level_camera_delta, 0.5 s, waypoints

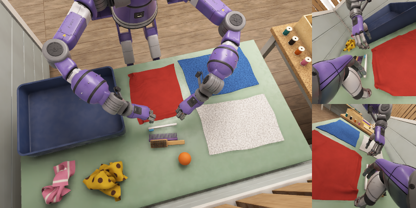R -61 964 318, 0 100 0, 100 0 -3, 67, tips 15 6 124, 21 88 126, 4 89 125, -13 88 121. L 146 964 349, 0 100 0, 82 0 57, 42, tips 15 -19 124, 21 -75 126, 4 -75 125, -13 -76 121. Base. Camera 1040, 1 93 37, 100 -1 0

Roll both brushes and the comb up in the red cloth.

R481471514500550499501t500500500i500500500m500500500r500499500 L480489449499433500501t500500500i500499500m500501500r500500500 B500500500
